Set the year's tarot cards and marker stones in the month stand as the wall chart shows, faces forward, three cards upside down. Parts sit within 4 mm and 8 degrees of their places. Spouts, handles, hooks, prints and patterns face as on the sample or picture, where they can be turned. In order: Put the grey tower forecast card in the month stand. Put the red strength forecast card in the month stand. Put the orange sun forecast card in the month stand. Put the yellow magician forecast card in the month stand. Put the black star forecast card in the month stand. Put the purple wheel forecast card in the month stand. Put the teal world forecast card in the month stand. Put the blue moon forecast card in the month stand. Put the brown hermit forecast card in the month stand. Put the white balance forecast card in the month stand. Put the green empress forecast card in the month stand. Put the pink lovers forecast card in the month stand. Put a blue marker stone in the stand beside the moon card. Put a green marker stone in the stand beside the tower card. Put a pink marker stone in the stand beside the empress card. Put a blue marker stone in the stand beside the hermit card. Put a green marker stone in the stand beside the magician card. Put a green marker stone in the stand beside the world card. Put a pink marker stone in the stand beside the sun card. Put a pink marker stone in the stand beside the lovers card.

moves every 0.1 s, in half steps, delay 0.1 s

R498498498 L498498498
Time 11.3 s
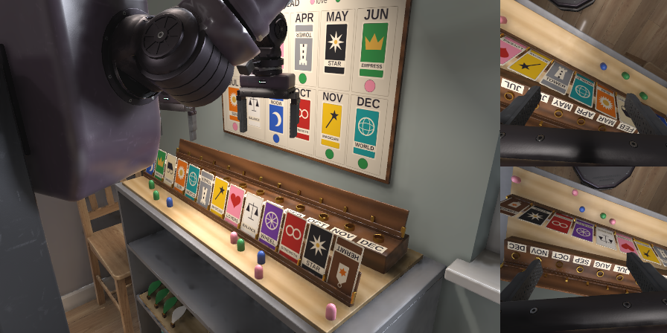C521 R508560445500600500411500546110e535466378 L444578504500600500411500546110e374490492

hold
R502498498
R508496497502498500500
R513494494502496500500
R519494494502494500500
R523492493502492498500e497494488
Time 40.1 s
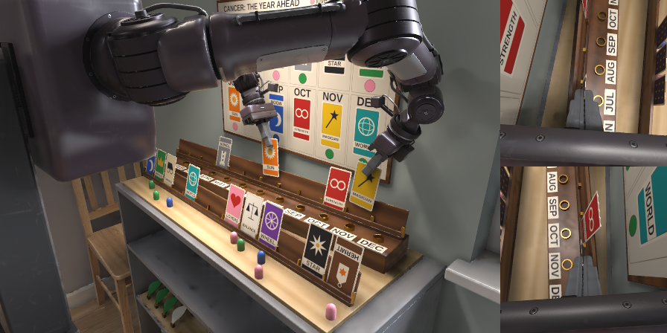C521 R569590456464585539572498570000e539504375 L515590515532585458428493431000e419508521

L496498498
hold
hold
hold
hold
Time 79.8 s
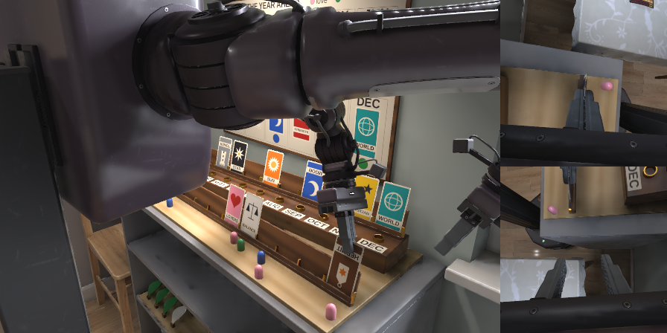C521 R580595381459589519571518568045e561507315 L547612405508587452425474439000e474524463

hold
hold
hold
L498486502
L501468506
L505446509
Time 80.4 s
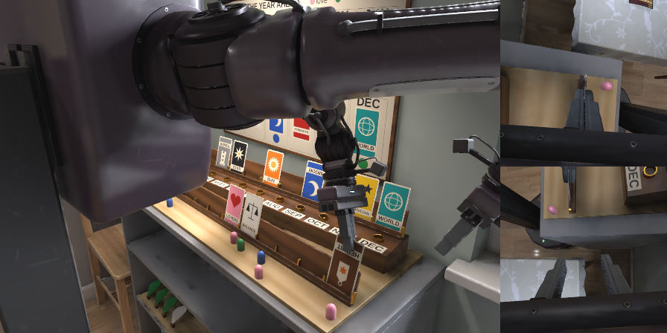C521 R580595381459589519571518568045e561507315 L547611405508587452425474439000e474523463

L509428511
L511416513
L514412517
L521412526
L524418536
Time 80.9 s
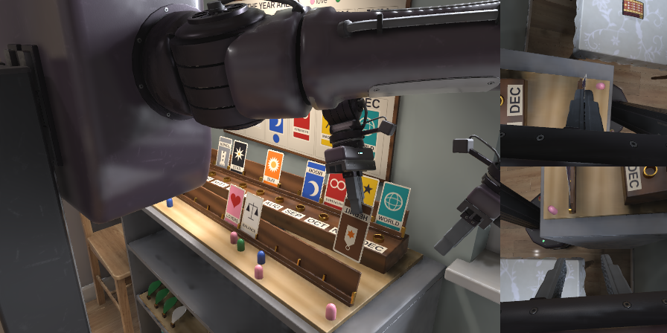C521 R580595381459589519571518568045e561507315 L551590409509587452425474439000e474513465

L506438556500500498500
L482460574502498496500
L459482585502498496500
L443496587500498496500
L437504583500498496500
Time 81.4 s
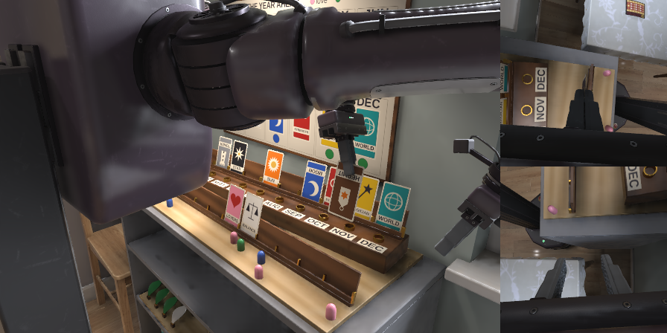C521 R580595381459589519571518568045e561507315 L549578427511588453425476438000e467504472

L439506581501498494500
L441506581501498494500
L441506581502496496500
L439506581500498496500
L439504583500498496500
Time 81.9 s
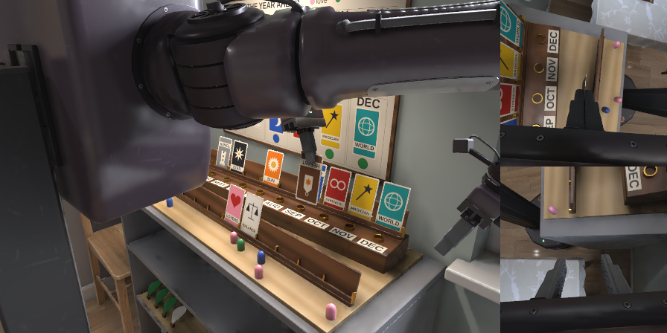C521 R580595381459589520571518568045e561507314 L533580450517587454426481436000e447504488

L439504583502498496500
L439504583502498496500
L439506581500498496500
L439504583500496496500
L439504583502496496500
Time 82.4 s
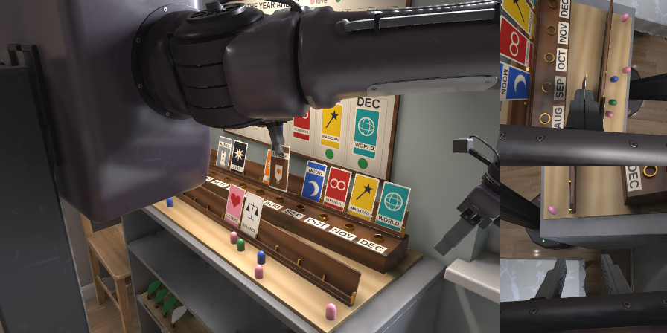C521 R580595381459589519571518568045e561507315 L516581473522586454427484434000e428504495

L441504583501498494500
L439506583501498494500
L439506583502498496500
L441504581500498496500
L441504581500498496500
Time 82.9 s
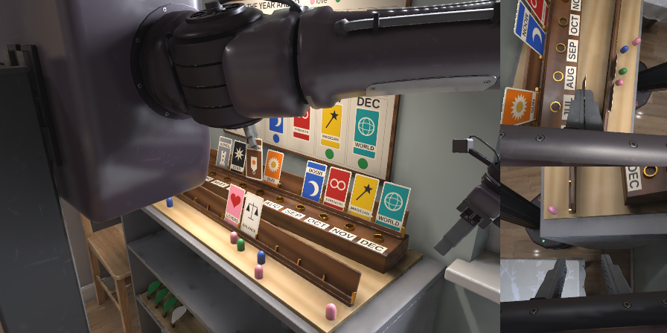C521 R580595381459589519571518568045e561507315 L500583496528585456427488432000e414504496

L442504579502498496500
L448504572502498496500
L460504553
L473502533500498498500
L488500515
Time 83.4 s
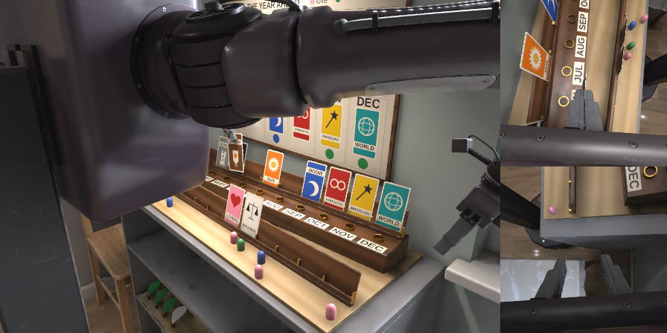C521 R580595382459589519571518568045e561507315 L487584515531584456428491431000e409504496

hold
hold
L498498496
hold
hold
L498500496
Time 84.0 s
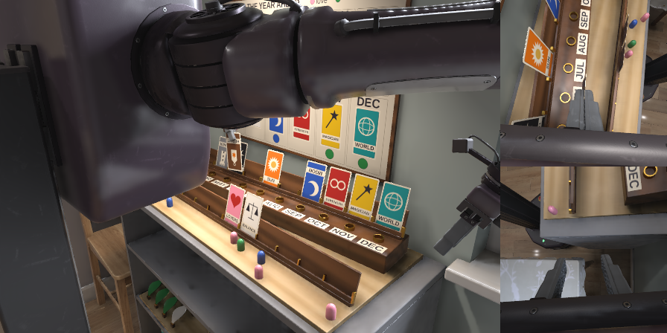C521 R580595382459589519571518568045e561507315 L486584516532584457429491431000e409504496

L499500494
hold
L498498498
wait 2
B500503500
B500510500
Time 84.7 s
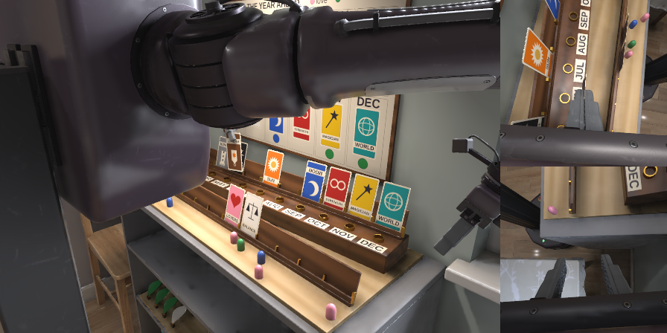C521 R580595382459589519571518568045e561507315 L487585516532584457429491430000e408504496

B501519500
B501529500
B502539500
B502547500
B502552500
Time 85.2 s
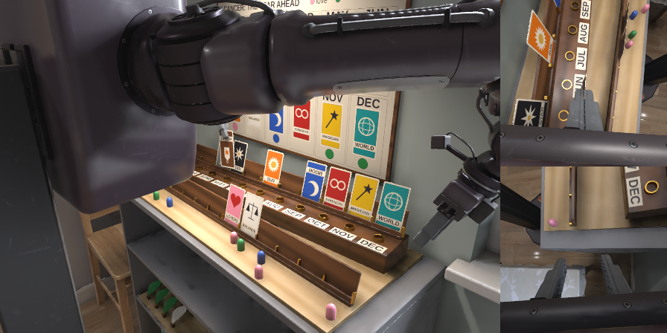C521 R572595390459589520571518568045e553507324 L479584524532584457429491431000e400504505

B502557500
B502560499
B502561499
B503560499
B503557500
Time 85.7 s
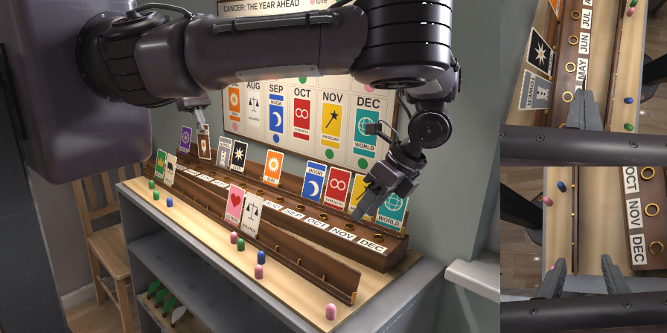C521 R551595414459589520571518568045e531507347 L458584548532584456429491431000e380504529

B502554500
B501549500
B502542499
B502533500
B501524500
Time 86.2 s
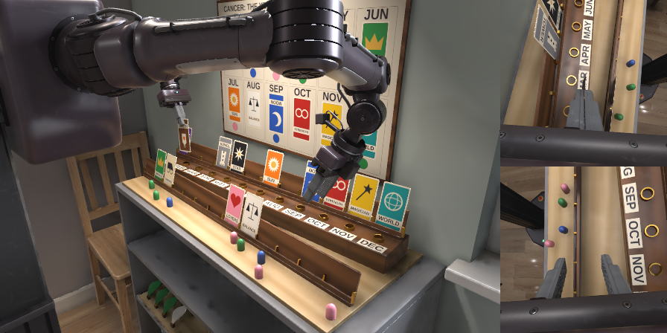C521 R531595436459589519571518568045e513507368 L438585570532584456428491431000e361504550

B500514500
hold
hold
hold
hold
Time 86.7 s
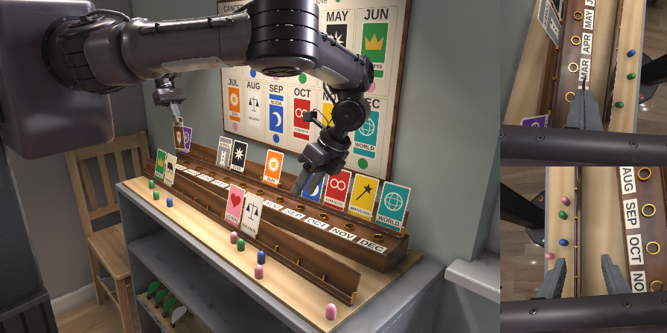C521 R527595440459589519571518568045e508507373 L434585574532584456428491431000e356504555

hold
hold
hold
hold
hold
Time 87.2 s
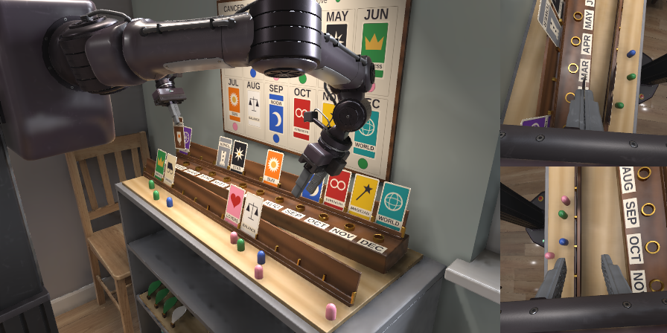C521 R527595440459589519571518568045e508507373 L434585575532584456428491431000e356504555

L509502505
L520506518
L532514531
L541520540
L540520538502500500500
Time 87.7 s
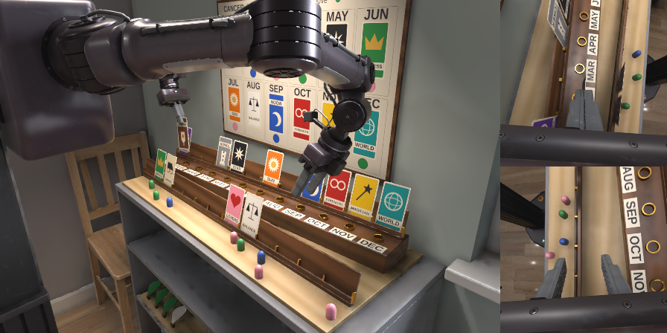C521 R527595440459589520571518568045e508507373 L439586579532584456428491431000e364504555

L533516528
L520510518
L509504509
hold
L496500498
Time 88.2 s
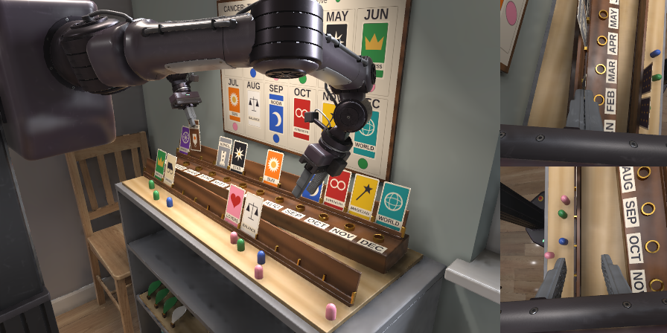C521 R527595440459589520571518568045e508507373 L447590586531584457428491431000e381508553

hold
hold
hold
hold
hold
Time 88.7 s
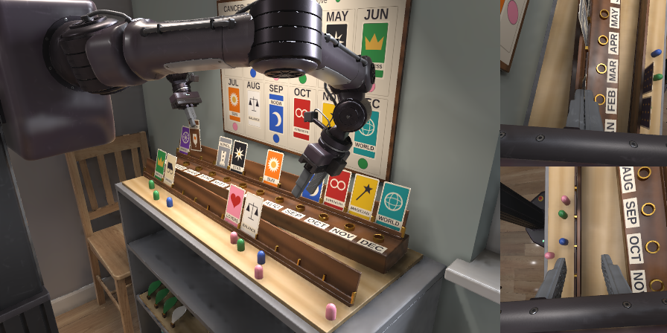C521 R527595440459589520571518568045e508507373 L447590587532585457428491431000e382508552

L495498494
hold
hold
hold
L496506498
L496512498
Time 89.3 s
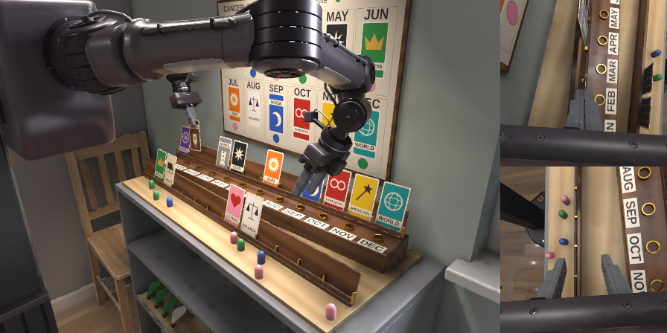C521 R527595440459589520571518568045e508507373 L447590586532585457428492431000e381508553

L496512496
L496510496
L492510499
L492512499
L493514495502500504500
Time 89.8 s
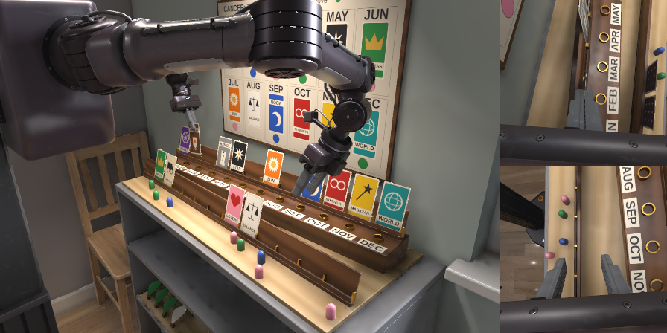C521 R527595440459589520571518568045e508507373 L446594587532585457428491431000e382510553

L499516488507500507500
L500518486511500509500
L500518484511502509500
L498514486509502507500
L499510490
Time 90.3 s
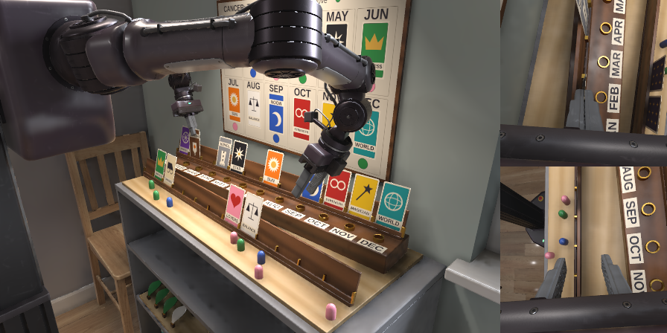C521 R527595440459589520571518568045e508507373 L447599584525589463428491431000e381510553

L497506494502500502500
L496502496
hold
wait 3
L496500498
hold
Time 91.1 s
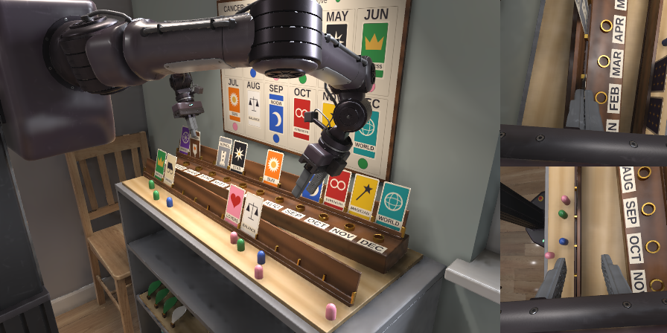C521 R527595440459589520571518568045e508507373 L447600583524590464428492431000e381510553

hold
R496498500500500500489 L494500499500500500537
hold
hold
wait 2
R498498498
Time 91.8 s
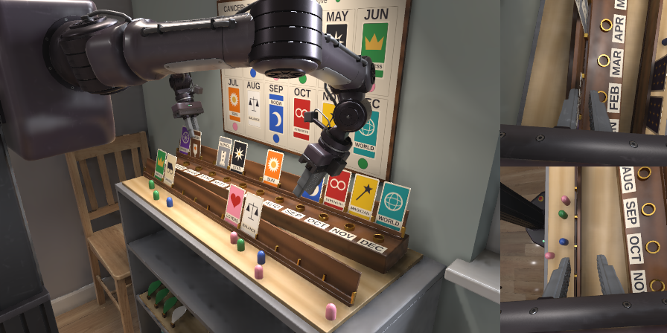C521 R527595440459589520571518568034e508507373 L447600584524590464428492431021e381510553

L498488496
L498474496
L496454496
R492498503 L489446491498500500500
R474502523498502500500 L465468476496502504500
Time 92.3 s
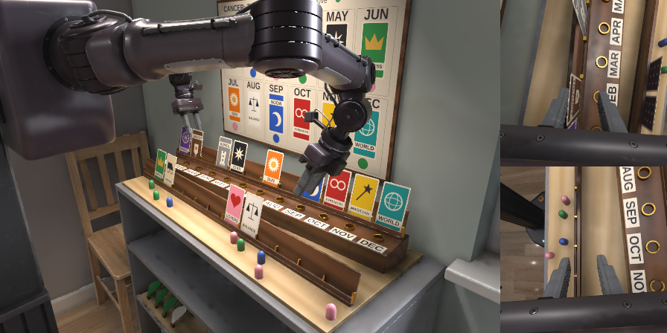C521 R527595440459589520571518568034e508507373 L447595583524590464428492431037e379507553

R453508544496504502500 L441502460493506509500
R434510562496506504500 L431520455491506509500
R427512570496506504500 L431526455491506509500
R426512573496506504500 L433526455491506509500
R427514568496506504500 L435528455491506509500
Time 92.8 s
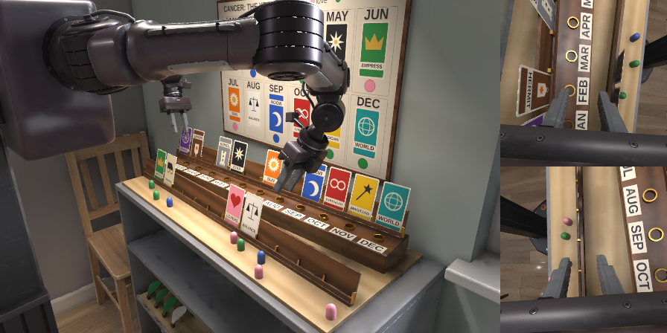C521 R515598452457588519573522565034e510509377 L433595574516589458427483434037e368504555

R437526551496506504500 L441538458493506509500
R449538534498506502500 L447548462495504507500
R467548512e504514522 L462554470
R481550496 L478552482
R491540491 L489540489
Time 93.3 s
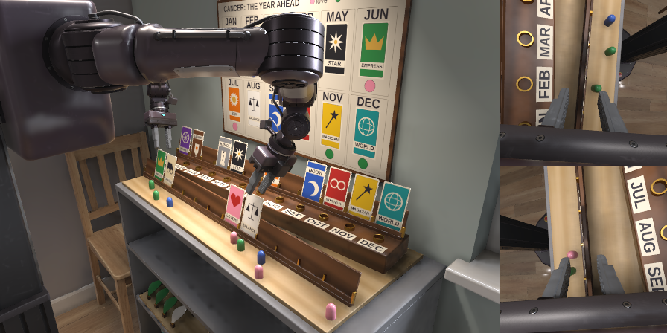C521 R499606465455588518575526561034e512513386 L419606564509588453425475439037e359509556

R495526492 L495524492
R497512494 L498510496
hold
hold
L498498496
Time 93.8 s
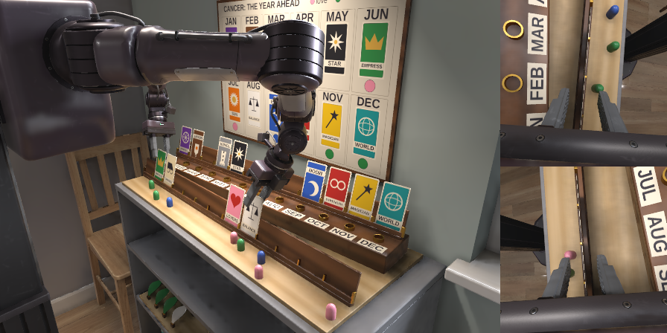C521 R498613464455588518575526561034e512515386 L418613563509588453425475439037e358512556

hold
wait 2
R500498498 L500498498
R502500496 L502498498
R502500496 L502498498
hold
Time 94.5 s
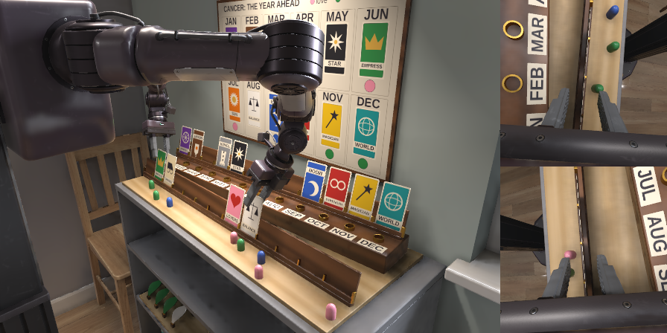C521 R498613464456588518575525561034e512515386 L418613563509588453425475439037e358512556

hold
R498498498500500500466 L498498498500500500463
hold
hold
hold
hold
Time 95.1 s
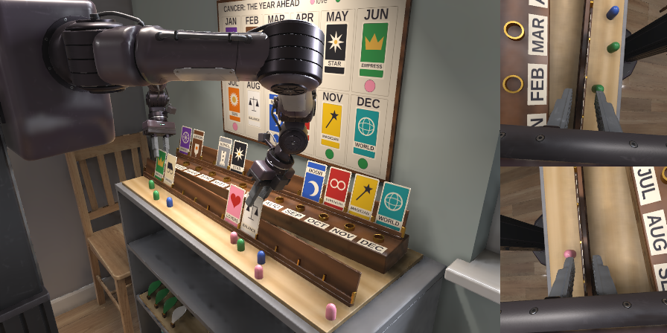C521 R499613463456588518575526561016e512515386 L418613563509588453425474439022e359512556

hold
hold
hold
R502486500 L500484500
R504468502 L504468504
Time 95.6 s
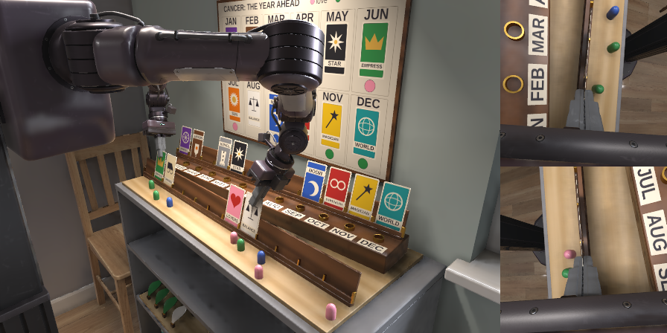C521 R499613463455588518575526561000e512515386 L418613563509588453425474439000e359512556

R507442507 L509444507
R511424511 L511424509
R516412514 L515410512
R518408516 L520406516e533450492
R529410529 L531410525e557440488
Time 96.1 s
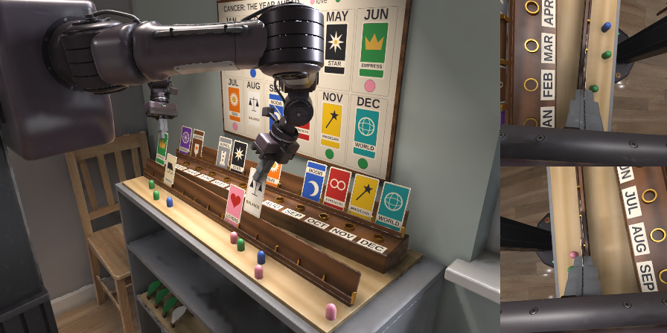C521 R502594467456588518575525561000e512510385 L422594566509588453425475439000e359504555

R541420540502498500500 L543418525e574440482
R548454553508496499500 L564446501500500498500e565466485
R549488557514496496500 L579476471501498494500e547492491
R533502543512496497500 L587498448501496492500e530516499
R517504522508498497500 L585506436501496492500e527530503
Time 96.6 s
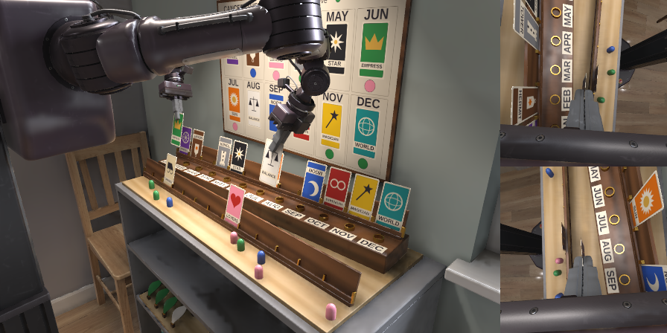C521 R514581480456587523574520564000e512503395 L439579566512588453425477438000e371493552

R508506513506500497500 L583512432501496492500
R508506513506498497500 L585512432501496492500
R510508515506498497500 L585512432501496492500
R512508515506500497500 L587512436501494490500
R512508515506500497500 L587512436501494490500
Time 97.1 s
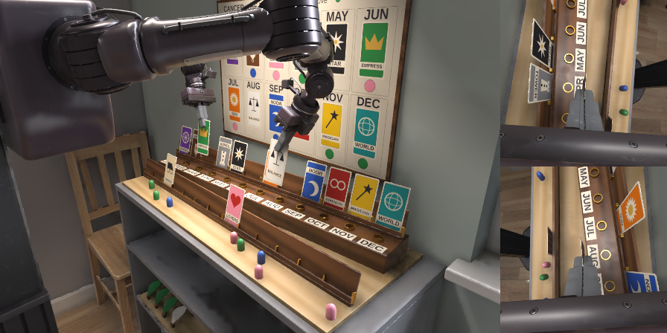C521 R517583484458586527573515566000e513504399 L463583549519587455426482435000e379500552

R510506515506498497500 L585512436501496490500
R508506515506498497500 L583512436501496492500
R510506517506498497500 L583512436501496492500
R519510526508498497500 L580512443501496492500
R528518537510498497500 L574512458499496492500
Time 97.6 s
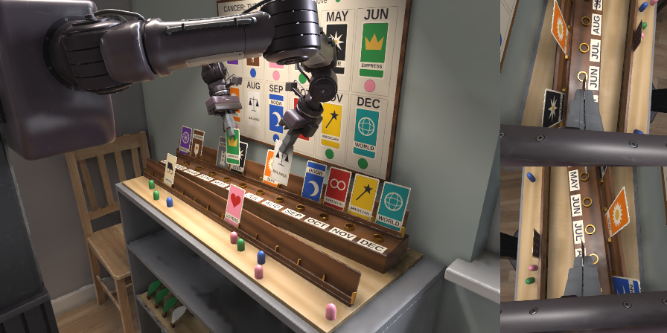C521 R521586489459586531573510568000e513506402 L488587531528585456428489432000e393506548

R531522541510498497500 L561514483499498494500
R530520539506498497500 L541516506
R521512528 L524510513
R510504515 L509506511
R500500504 L498500504502498498500
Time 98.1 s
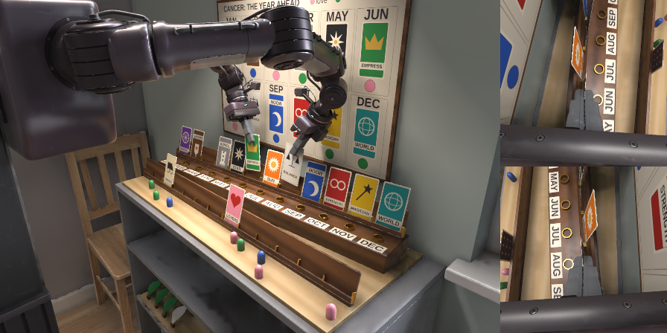C521 R530591499459584535571505570000e512508414 L501591530530585456428490431000e406510540

hold
hold
L496498500
hold
hold
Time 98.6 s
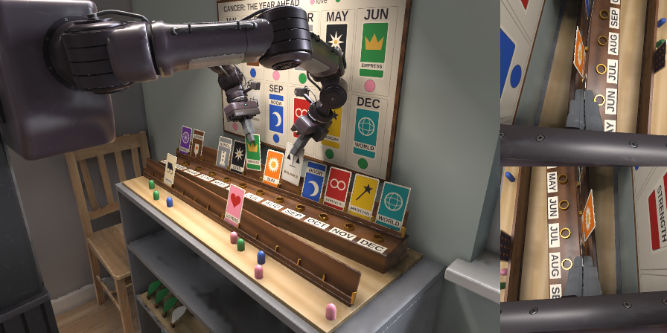C521 R530591499460585535572505570000e511509415 L501590530532585457429491431000e406510540

R494500499 L494500501
R492500499 L492500501
L492500501
hold
hold
